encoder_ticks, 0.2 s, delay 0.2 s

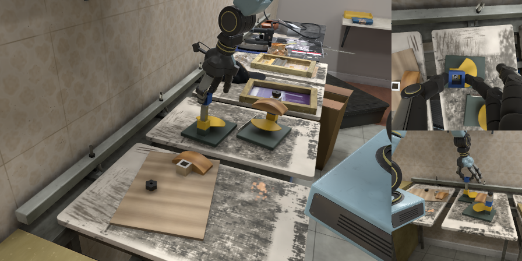R joints 9 21 12 122 -7 17 80, 684 42 171, 34 4 -94, 29 -95 7, 29, tips 0 -28 175, 30 95 176, 0 24 177, -30 99 175. Torso joints 481. Camera -29 752 600, 63 -59 -49, -67 -75 4
2152,2292,2188,3437,1972,2243,2958,29,0,-28,175,30,95,176,0,24,177,-30,99,175,481

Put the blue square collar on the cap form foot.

2139,2316,2174,3446,1960,2210,2969,14,0,-9,169,30,94,176,0,-4,166,-30,99,175,481
